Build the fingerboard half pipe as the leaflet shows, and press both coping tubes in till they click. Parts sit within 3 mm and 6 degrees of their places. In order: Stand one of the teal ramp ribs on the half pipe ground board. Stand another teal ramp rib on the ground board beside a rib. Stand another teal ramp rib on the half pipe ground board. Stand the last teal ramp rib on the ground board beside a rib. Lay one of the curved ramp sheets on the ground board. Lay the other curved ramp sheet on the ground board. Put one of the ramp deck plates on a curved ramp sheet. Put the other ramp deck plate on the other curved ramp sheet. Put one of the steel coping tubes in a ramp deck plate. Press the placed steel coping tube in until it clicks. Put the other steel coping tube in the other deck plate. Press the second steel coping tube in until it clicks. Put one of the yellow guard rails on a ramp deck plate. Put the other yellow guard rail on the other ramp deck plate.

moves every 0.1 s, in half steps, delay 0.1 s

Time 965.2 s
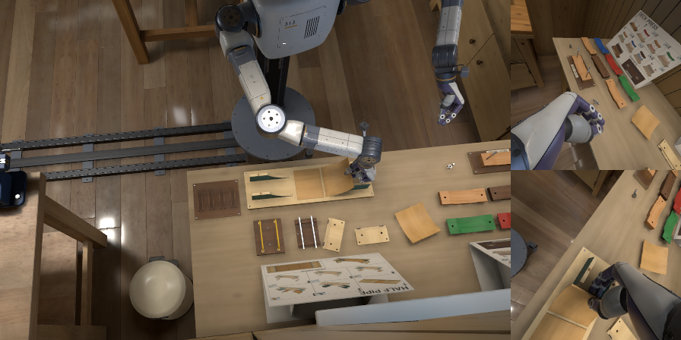C569 R592860391447585494585553501006t514536624i524557625m506558624r490543556l478542551e518800412 L668831429464562430409461512000t515457624i524449626m506449625r490459561l479460555e675783547

R507512501
R506510502498500499500
R504506501
hold
R501502498
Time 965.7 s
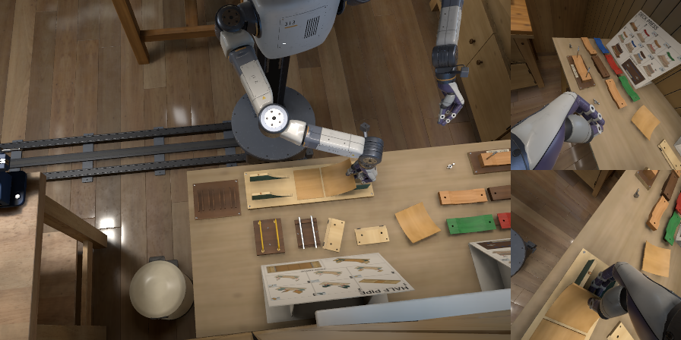C569 R593862391448585493585552502006t514536624i524557625m506558624r490543556l478542551e520801413 L668831429464562430409461512000t515457624i524449626m506449625r490459561l479460555e675783547

hold
R500500500
hold
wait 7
R502502501499500502500
R502506501499500504500
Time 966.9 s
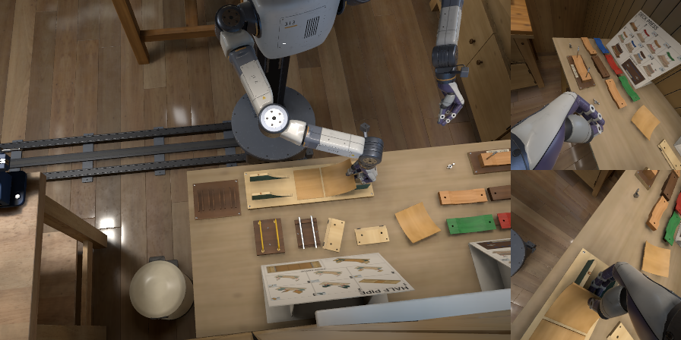C569 R594862391448585493585552502006t514536624i524557625m506558624r490543556l478542551e520801413 L668831429464562430409461512000t515457624i524449626m506449625r490459561l479460555e675783547

R503508503498500506500
R503510503498498506500
R502510501498498506500
R498510499499500507500t503510497
R498506499
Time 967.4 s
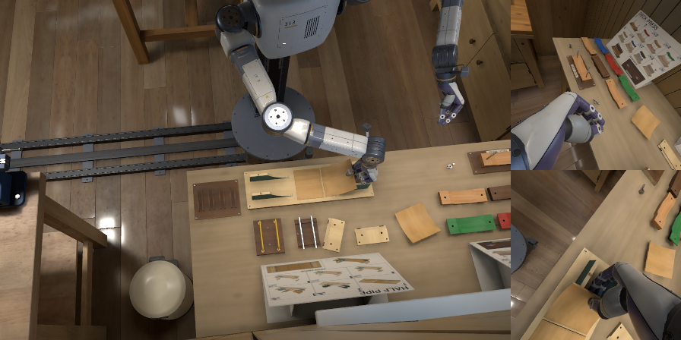C569 R594864391444582491583556502006t514536624i524557625m506558624r490543556l478542551e523801414 L668831429464562430409461512000t515457624i524449626m506449625r490459561l479460555e675783547

R500504500499500504500
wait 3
Rt502508498i499494498
Rt501503499i500498499m500498499
Rt500499500i500501500m500501500
Rt500497500i500503500m500503500
Rt500495500i500505500m500505500
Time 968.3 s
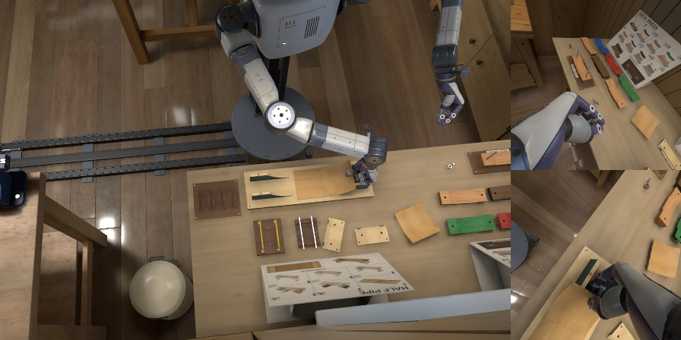C569 R594865391441580491581559501008t514535624i524557625m506559624r490543556l478542551e525801415 L668831429464562430409461512000t515457624i524449626m506449625r490459561l479460555e675783547

Rt500494500i500507500m500507500r500499502l500499501
Rt501495500m500504501r500498506l501498505
Rr500498504l500498504
Rr500497504l501498506
Rr500498504
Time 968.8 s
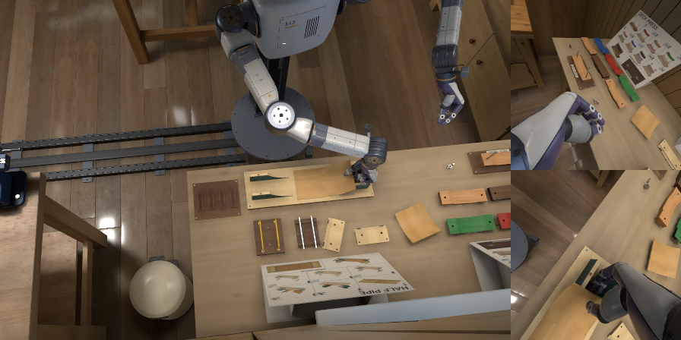C569 R594865391441581491581559501022t515528624i524565625m506565625r490541560l478540554e525801415 L668831429464562430409461512000t515457624i524449626m506449625r490459561l479460555e675783547

Rl501500504
Rl500500502
Rr500501502
hold
hold
hold
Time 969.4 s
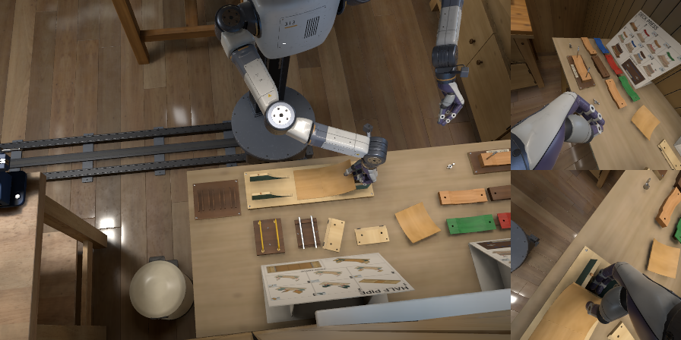C569 R594865391441581491581559501022t515528624i524565625m506565625r490540565l478539559e525801415 L668831429464562430409461512000t515457624i524449626m506449625r490459561l479460555e675783547

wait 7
R502498501
R504494501
R509488502
R512484502
R516478503501500498500
R514470502501502498500
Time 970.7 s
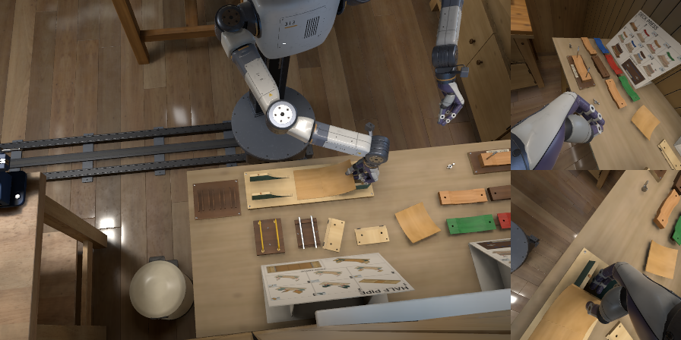C569 R595863391441581491581559501022t515528624i524565625m506565625r490540566l478539559e527800416 L668831429464562430409461512000t515457624i524449626m506449625r490459561l479460555e675783547

R500458497502506491500
R484448494500510484500
R457438485499516473500e396482450
R436434483498518465500
R414432478499522457500
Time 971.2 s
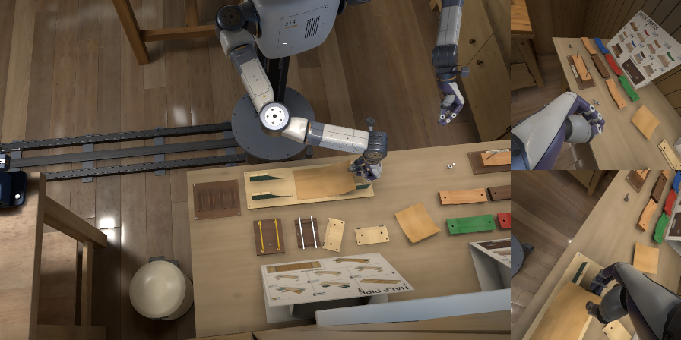C569 R594852391450587495587550496022t515528624i524565625m506565625r490540566l478539559e518797411 L669831429464562430409461512000t515457624i524449626m506449625r490459561l479460555e675783547

R404436478499524457500
R398440475498524459500
R395444476495522462500
R394448474492522462500
R393450476491520464500
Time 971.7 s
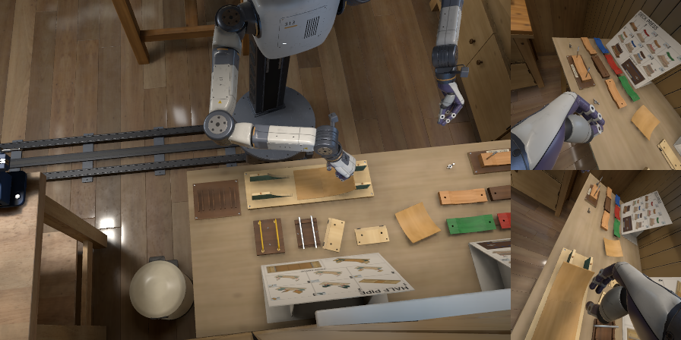C569 R571836385484599498596515477022t515528624i524565625m506565625r490540566l478539559e476798405 L668831429464562430409461512000t515457624i524449626m506449625r490459561l479460555e675783547

R393452476491520464500e355498549
R393454476490520465500
R394456477488520467500
R393456476488520467500
R394456477487520469500
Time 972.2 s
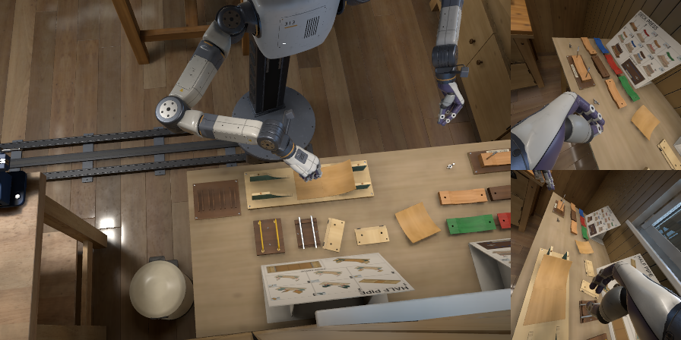C569 R545824379514598488590482460022t515528624i524565625m506565625r490540566l478539559e440798419 L668831429464562430409461512000t515457624i524449626m506449625r490459561l479460555e675783547

R393456476486520467500
R394458477483518468500
R393458476482520469500
R396458478480520471500
R402460481480520471500
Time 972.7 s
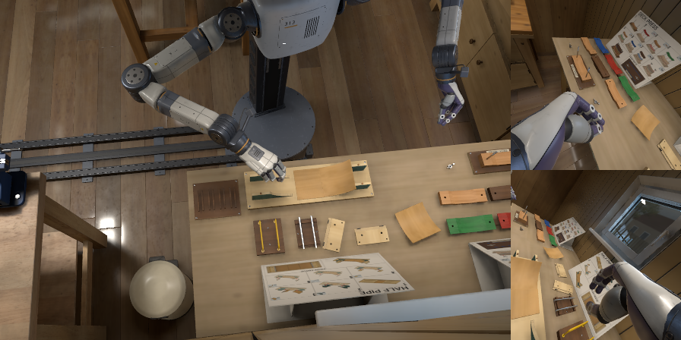C569 R519812372537588470573452450022t515528624i524565625m506565625r490540566l478539559e415789443 L668831429464562430409461512000t515457624i524449626m506449625r490459561l479460555e675783547

R429472485485514477500
R459484490490508487500
R478492492494506492500
R480494493495504493500
R480492496495504493500
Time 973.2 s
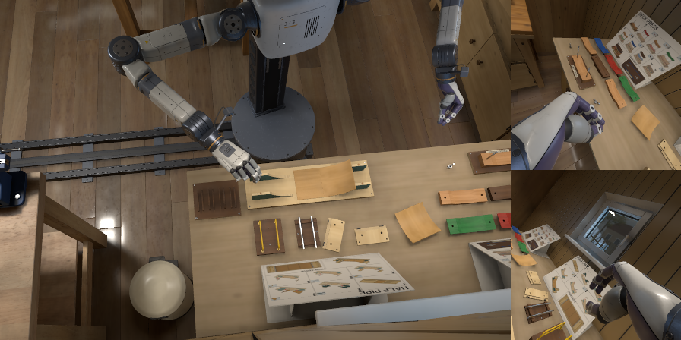C569 R503805368547576456557435450022t515528624i524565625m506565625r490540566l478539559e407778457 L668831429464562430409461512000t515457624i524449626m506449625r490459561l479460555e675783547

R480490496495504493500
R478490495495504493500e494500516 Le500498500
R477492494494504495500e493510518 Le500500500
R477490494494504495500
R478490495495504493500
